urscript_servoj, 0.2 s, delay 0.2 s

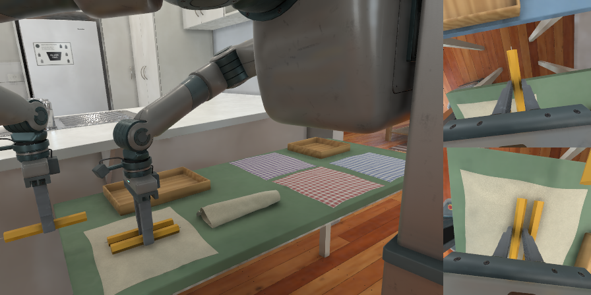R joints 76 -8 -114 83 77 -67 16, 475 162 18, 0 0 -100, 99 -16 0, 28. L joints 85 49 -114 95 83 -63 -51, 598 348 76, 0 0 -100, 99 -15 0, 24. Torso joints 739. Base. Camera -175 437 413, 75 -61 -25, -64 -76 -5
servoj([1.3209, -0.1456, -1.9928, 1.4407, 1.3522, -1.1669, 0.2745]) # right
rq_move(200) # right
servoj([1.4846, 0.8603, -1.9900, 1.6584, 1.4566, -1.0919, -0.8836]) # left
rq_move(208) # left
set_torso([0.739])
set_base([0.000, 0.000, 0.0000])

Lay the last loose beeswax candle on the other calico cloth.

servoj([1.3380, -0.1581, -2.0164, 1.4914, 1.2819, -1.1764, 0.3657]) # right
servoj([1.4851, 0.8609, -1.9900, 1.6593, 1.4564, -1.0920, -0.8832]) # left
rq_move(216) # left
set_base([0.000, 0.000, 0.0004])
